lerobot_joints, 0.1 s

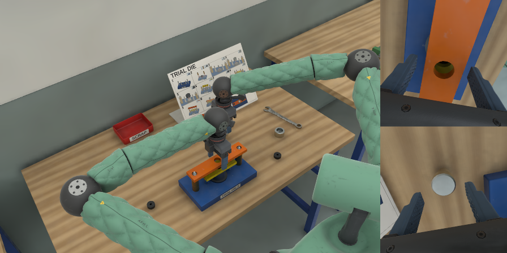R joints 116 29 -115 98 110 -76 -39, 791 -63 98, 0 -1 -100, -98 -18 0, 60. L joints 105 40 -92 123 -77 90 3, 605 68 130, 0 0 -100, -98 -17 0, 74. Torso joints 497. Base. Camera -199 479 1147, 68 -27 -68, -42 -91 -7
{"right_j1.pos": 115.6, "right_j2.pos": 28.9, "right_j3.pos": -115.1, "right_j4.pos": 98.2, "right_j5.pos": 110.2, "right_j6.pos": -75.8, "right_j7.pos": -38.7, "right_grip.pos": 55, "left_j1.pos": 104.7, "left_j2.pos": 39.5, "left_j3.pos": -92.4, "left_j4.pos": 122.8, "left_j5.pos": -77.3, "left_j6.pos": 89.7, "left_j7.pos": 3.1, "left_grip.pos": 67, "t1.pos": 497.5, "forward.pos": 0.0, "left.pos": 0.0, "turn_left.pos": 0.0}

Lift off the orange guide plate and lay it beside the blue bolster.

{"right_j1.pos": 115.6, "right_j2.pos": 28.9, "right_j3.pos": -115.1, "right_j4.pos": 98.3, "right_j5.pos": 110.2, "right_j6.pos": -75.8, "right_j7.pos": -38.7, "right_grip.pos": 55, "left_j1.pos": 104.7, "left_j2.pos": 39.5, "left_j3.pos": -92.3, "left_j4.pos": 122.8, "left_j5.pos": -77.2, "left_j6.pos": 89.8, "left_j7.pos": 3.1, "left_grip.pos": 31, "t1.pos": 497.5, "forward.pos": 0.0, "left.pos": 0.0, "turn_left.pos": 0.0}
